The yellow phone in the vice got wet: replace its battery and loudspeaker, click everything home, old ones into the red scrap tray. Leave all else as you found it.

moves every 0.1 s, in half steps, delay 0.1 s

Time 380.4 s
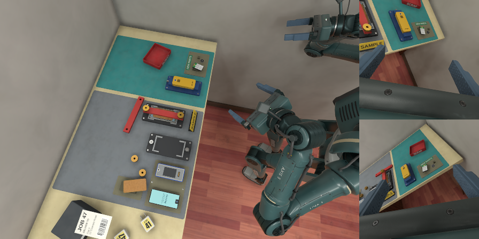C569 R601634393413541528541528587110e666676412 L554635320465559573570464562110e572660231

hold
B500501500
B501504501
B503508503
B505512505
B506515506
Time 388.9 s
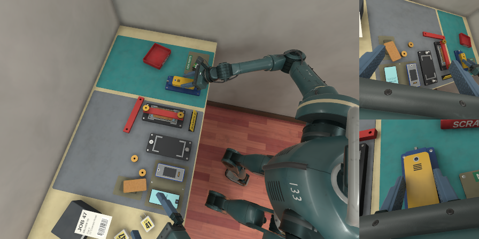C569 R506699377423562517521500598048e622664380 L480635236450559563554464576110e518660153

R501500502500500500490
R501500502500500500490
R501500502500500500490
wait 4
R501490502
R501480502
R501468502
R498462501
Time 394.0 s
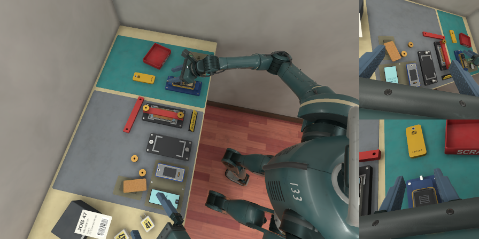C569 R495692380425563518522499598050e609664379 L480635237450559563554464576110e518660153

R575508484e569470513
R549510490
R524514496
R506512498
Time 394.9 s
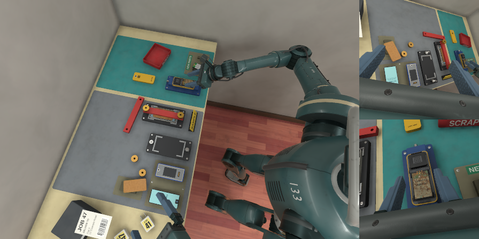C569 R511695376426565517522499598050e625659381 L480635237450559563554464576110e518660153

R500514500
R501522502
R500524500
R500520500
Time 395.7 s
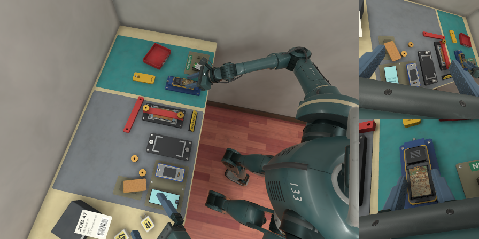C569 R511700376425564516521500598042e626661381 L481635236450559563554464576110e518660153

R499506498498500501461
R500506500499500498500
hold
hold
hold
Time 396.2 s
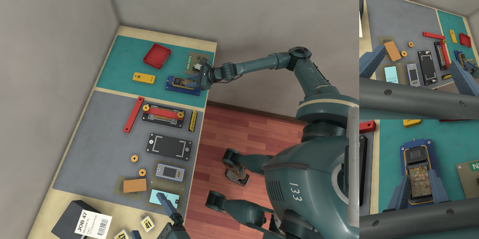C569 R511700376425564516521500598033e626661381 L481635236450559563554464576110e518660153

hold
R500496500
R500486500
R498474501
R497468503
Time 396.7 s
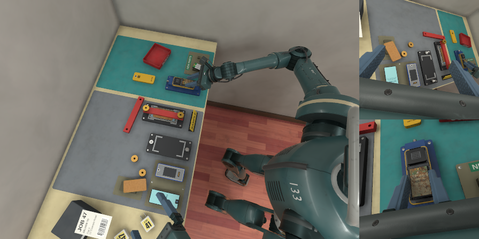C569 R511698376425565516521500598033e626661381 L480635237450559563554464576110e518660153

R491464511500504500500
R478464524501506502500
R457478550501512502500
R437494573503518501500
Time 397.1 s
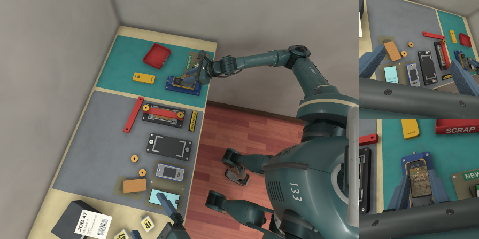C569 R508691380425564518524500597032e624659381 L480635236450559563554464576110e518660153

R428502584503522501500
R427502585503522503500
R429502586501522504500
R427502587503522503500
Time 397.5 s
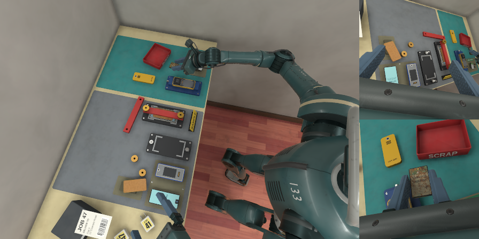C569 R494691397428563530538500593032e609663379 L480635237450559563554464576110e518660153

R427502587503522501500
R430502582503522501500
R439504572503520503500
R451506558503516503500
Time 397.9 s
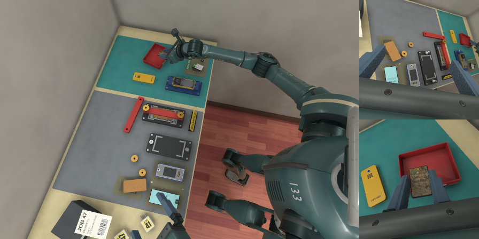C569 R479692415433562541552500586033e590663373 L480635237450559563554465576110e518660153

R471508535
R488510514
R497508505500502500500
hold
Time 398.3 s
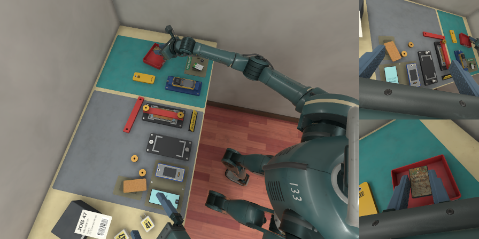C569 R475694421435561545556500583033e580661369 L480635236450559563554465576110e518660153

R500500500
hold
R500502500
R493506498
R486514496
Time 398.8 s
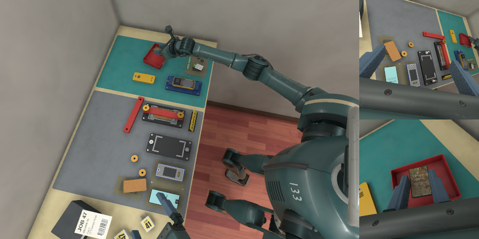C569 R474694421435561545557500582033e579661368 L480635237450559563554464576110e518660153

R482528495
R482544495
R487548498
R495544497
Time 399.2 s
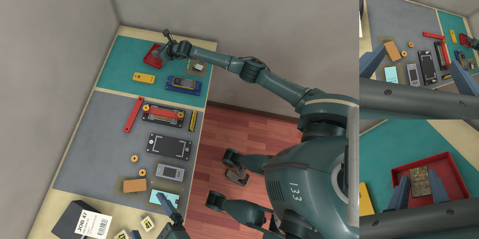C569 R471699420435561545557500582033e575662365 L480635237450559563554464576110e518660153

R499532498
R500524500
R500516500
R500512500
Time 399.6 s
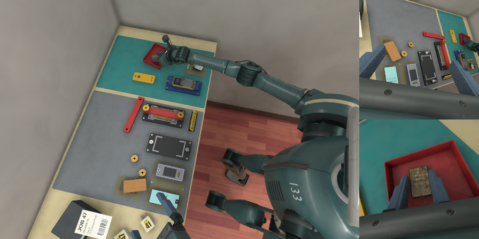C569 R470707420435561545557500582033e572663362 L480635237450559563554464576110e518660153

R503510501500500500500
hold
hold
hold
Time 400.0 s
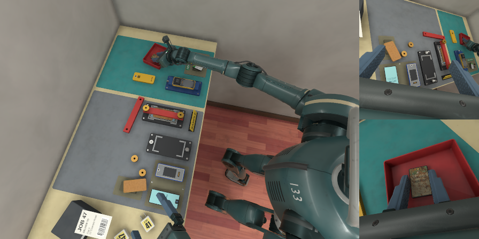C569 R470707420434560545557500582033e572664361 L481635236450559563554464576110e518660153

R502510499500500500510
R502510499500500500509
hold
R503508501499500498500
R503502501
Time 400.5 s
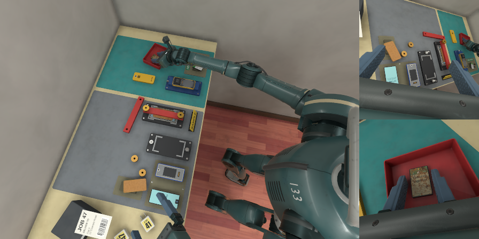C569 R470707420434560545556500583042e573664362 L481635236450559563554464576110e518660153

R503490501
R501466502
R502436499
R520428496500500500503
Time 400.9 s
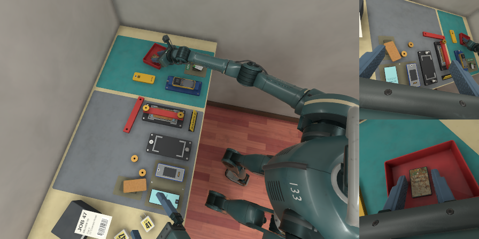C569 R471705420434561545556500583042e574663363 L480635237450559563554464576110e518660153

R551440490499498498500
R580464482499496498507
R598486477497494499500e617508555
R605500474497494499505
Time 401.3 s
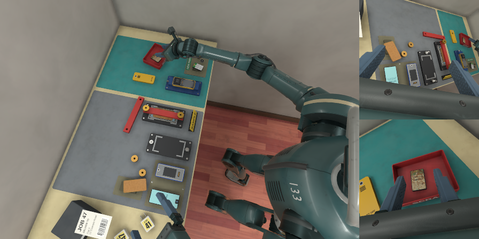C569 R480692418434561544555499583049e587663372 L480635237450559563554464576110e518660153

R609504473497494497500
R608502471497494497503
R609502473497494497500
R607504474499492498500
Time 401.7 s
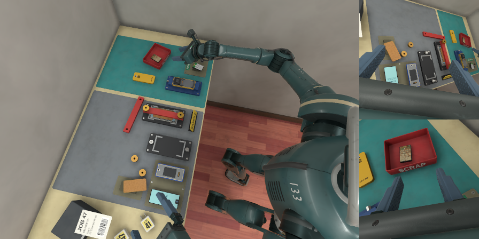C569 R501692412433562541552499585057e612662380 L480635237450559563554464576110e518660153

R605506474499492498500
R589516477497494497500
R560534485
R531542492
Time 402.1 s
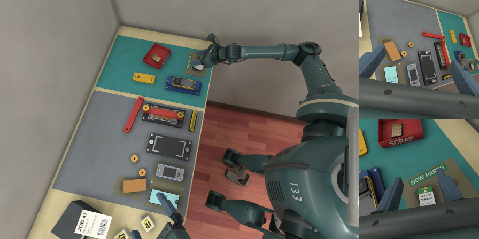C569 R522693406433564537548499588057e633654382 L481635237450559563554464576110e518660153

R513536496
R504518501
hold
R500502500
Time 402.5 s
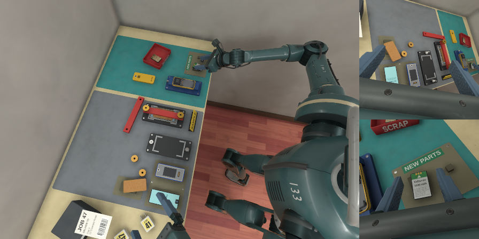C569 R526699405433564537547500588057e637653381 L480635237450559563554464576110e518660153

hold
hold
R497506499500498500488
R495514497500496500500
R497522497
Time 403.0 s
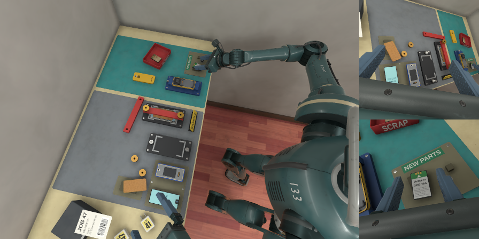C569 R526700405433564536547500588057e637653381 L480635236450559563554464576110e518660153

R499522498500498500500
R500516500
R498510501
R498506501
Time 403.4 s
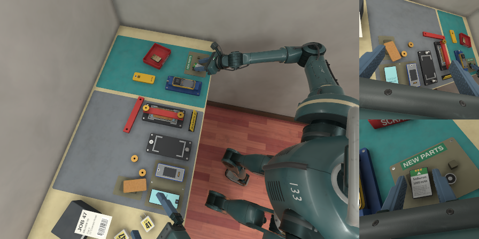C569 R526704405432564535545499589045e636655381 L480635237450559563554464576110e518660153

hold
hold
R502500499500500500460
R502500499500500500460
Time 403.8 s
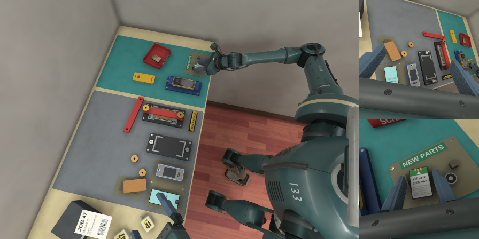C569 R526705405432564535545500589045e636656381 L480635237450559563554464576110e518660153

R500500500501500502460
R501500504500500500464
hold
hold
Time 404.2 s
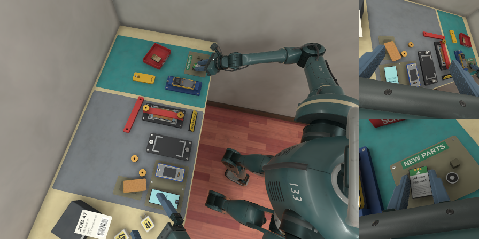C569 R526705405432564535545500589033e636656381 L480635236450559563554464576110e518660153

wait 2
R500488500
R499472498
R495448491e502476506
R489436478500496500500
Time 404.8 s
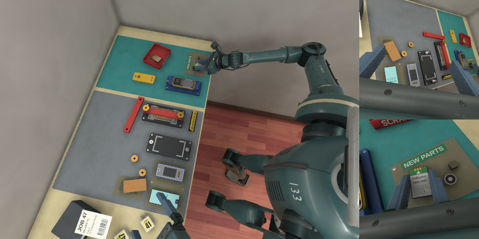C569 R526702405432564535545500589033e636654381 L480635237450559563554464576110e518660153

R473448448500488500500
R458472417500478500500
R451490400502472499500
R451498400500474500500
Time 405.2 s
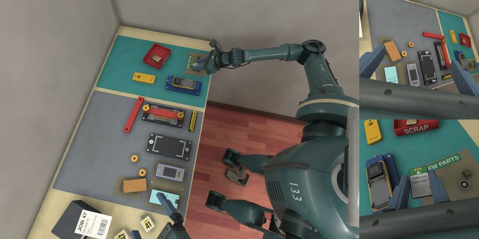C569 R520692395429564529538500593033e634653382 L480635237450559563554464576110e518660153

R460512416500478500500
R470524440500484500500
R484526470
R494520489
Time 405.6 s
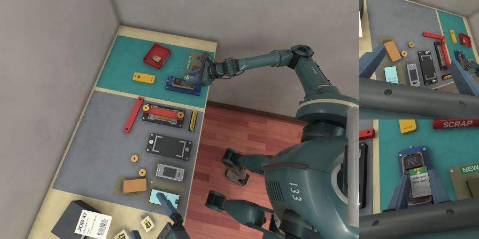C569 R512694378426565518523499597033e626660381 L480635236450559563554464576110e518660153

R501510497
R500504500
hold
hold
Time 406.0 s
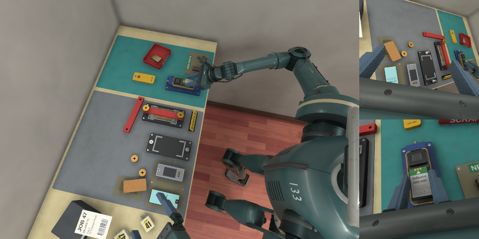C569 R511697376426565517522499598033e625661381 L480635237450559563554464576110e518660153

R502504499
R503508501499498503500
R503510501
R501510502
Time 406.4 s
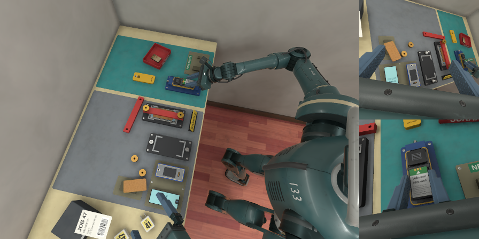C569 R511698376425564516521500598033e626661381 L480635236450559563554464576110e518660153

hold
hold
hold
hold
R502508499
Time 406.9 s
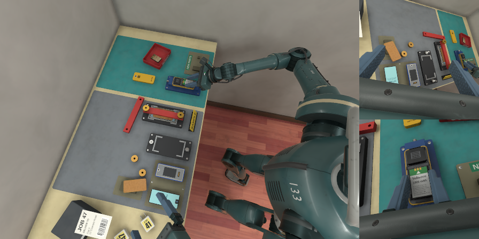C569 R511699376425564516521500598033e626662381 L480635236450559563554464576110e518660153

R502514499499500498500
R502518499499500496500
R503520501
R503520501498500494500
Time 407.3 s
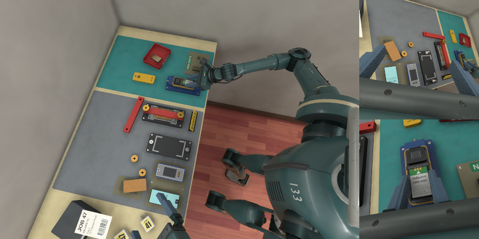C569 R511700376425564516521500598033e626662380 L481635236450559563554464576110e518660153

hold
hold
R503512501499502496500
R503504501499502498500
R503500501
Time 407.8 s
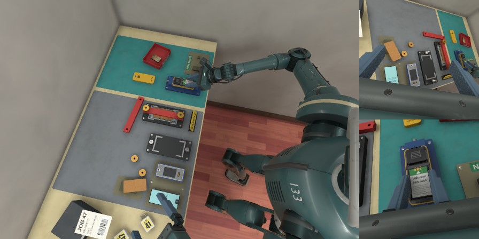C569 R511700376425564516521500598033e626662380 L481635236450559563554464576110e518660153

R503496501498500501500
hold
R500498500500500500500
hold
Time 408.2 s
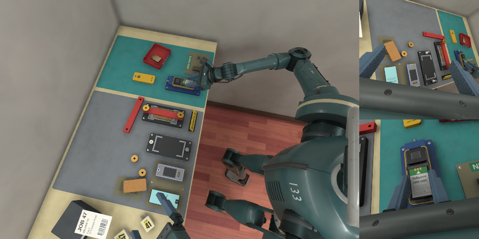C569 R511699376425564516521501598033e626662381 L480635236450559563554464576110e518660153

hold
R500494500
R500490500502500499500
R500490500
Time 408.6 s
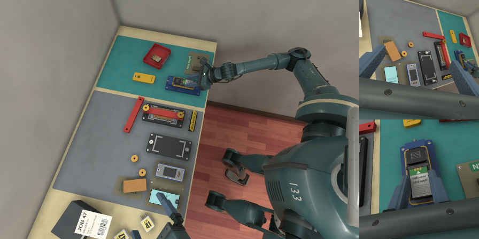C569 R511699376425564516521500598033e626662381 L480635237450559563554464576110e518660153

R500492500
hold
hold
hold
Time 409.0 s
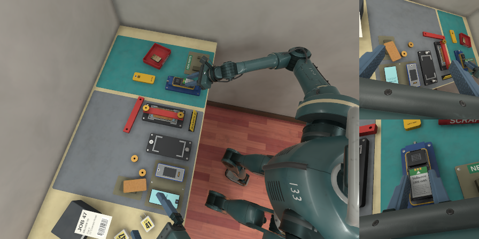C569 R511697376425564517521499598033e626661381 L480635237450559563554464576110e518660153

R499506498
R501510497499502498500
R502512499497502499500
R500510500
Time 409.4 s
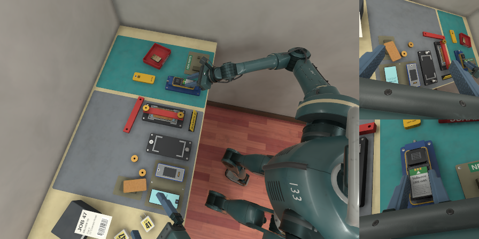C569 R511698376426565517522499598033e625662381 L480635237450559563554464576110e518660153

hold
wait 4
R500504500
R499504498500500500510
R499504498500500500506
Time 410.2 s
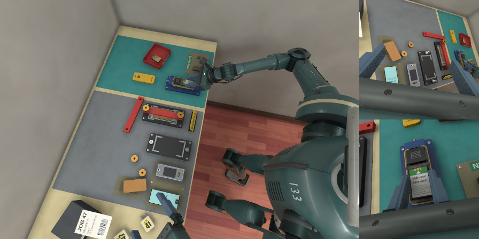C569 R511699376425564517522500598033e625662380 L480635236450559563554464576110e518660153

R500502500
hold
hold
R501494502
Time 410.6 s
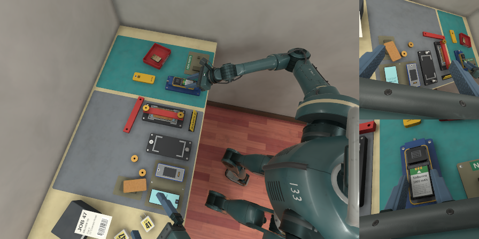C569 R511700376425564517522500598038e625662380 L480635236450559563554464576110e518660153

R501488502
R500482500
R499486498
hold
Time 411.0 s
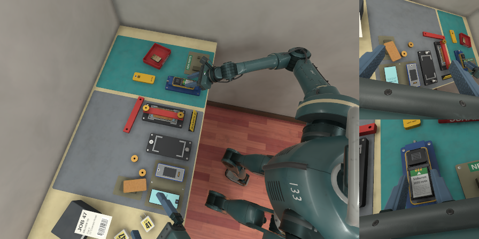C569 R511697376425564517522500598039e626662381 L480635237450559563554464576110e518660153

hold
R500500500500500500479
hold
R498500501
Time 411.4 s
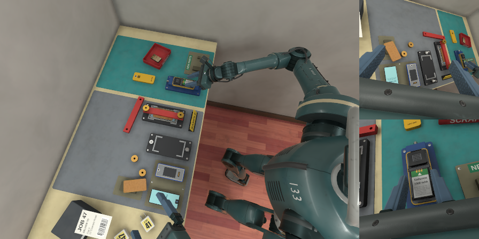C569 R511697376425564517522500598035e625661381 L480635237450559563554464576110e518660153

hold
hold
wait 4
R500504500
R500508500
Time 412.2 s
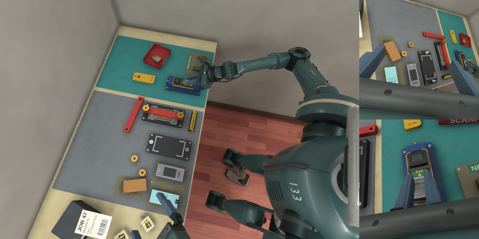C569 R511697376425564517522500598018e625661381 L480635237450559563554464576110e518660153

R500510500
R500508500
hold
hold
R503512501499500496500e499494503
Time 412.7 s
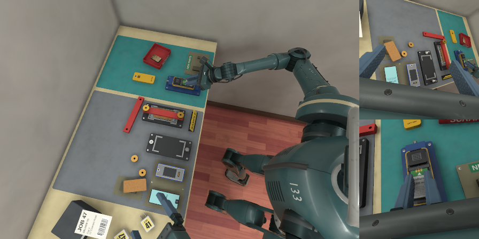C569 R511698376425564517522500598018e625662380 L481635236450559563554464576110e518660153

R503518501
R504528501498500494500
R504534499498500492500
R504540499
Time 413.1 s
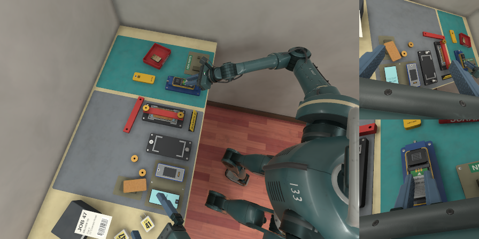C569 R511698376425564517522500598018e625661381 L481635236450559563554464576110e518660153

R504540501497502490500
R505532503498502492500
R504520501498500494500
R503512501499500496500
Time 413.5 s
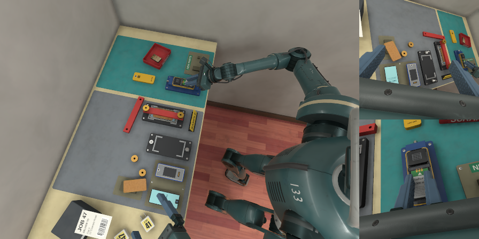C569 R511698376425564517522500598018e625661381 L481635236450559563554464576110e518660153

R501506502
hold
R500506500499500498500
hold
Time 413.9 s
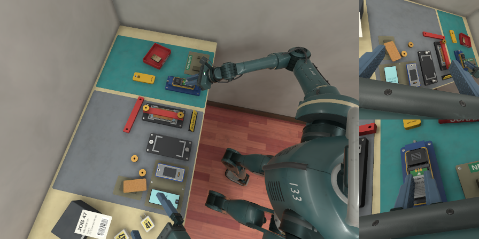C569 R511698376425564517522500598018e625661381 L480635236450559563554464576110e518660153

hold
R500496500
R496488501499500498520
R475482506500500500500
R452484509501500502527
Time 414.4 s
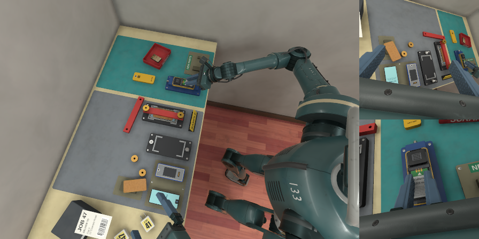C569 R511697376425564517522500598018e625661381 L480635237450559563554464576110e518660153

R443492512501500502500
R449498512501500504500
R466500507
R482500504
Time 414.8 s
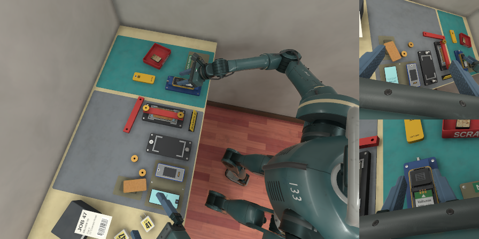C569 R501695378424563517521500598045e616664380 L480635237450559563554464576110e518660153

R492500502
hold
R500500500
hold
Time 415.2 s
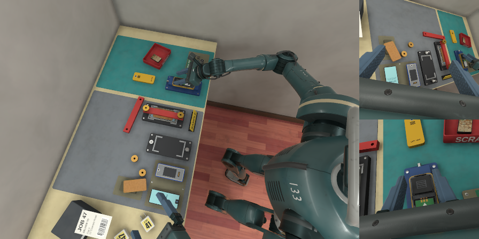C569 R498695379424563517522500598045e614665379 L480635237450559563554464576110e518660153

R500502500
R500510500
R500518500
R500518500
R500516500
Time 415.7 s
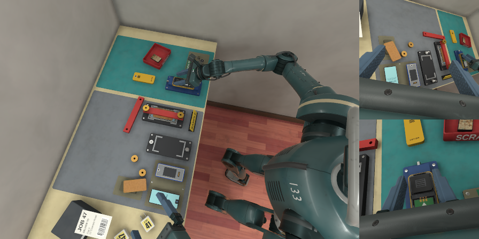C569 R498698379424563517522500598045e614666379 L480635237450559563554464576110e518660153

hold
hold
hold
R500500500500500500460
R500500500500500500460
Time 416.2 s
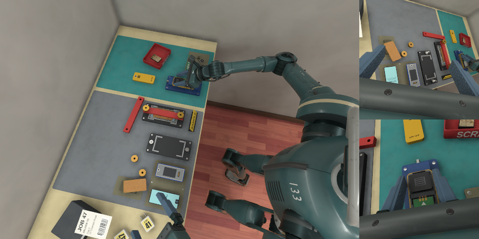C569 R498699379424563517522500598045e614666379 L480635237450559563554464576110e518660153

R500500500500500500460
R500500500500500500464
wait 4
R500490500
R500482500
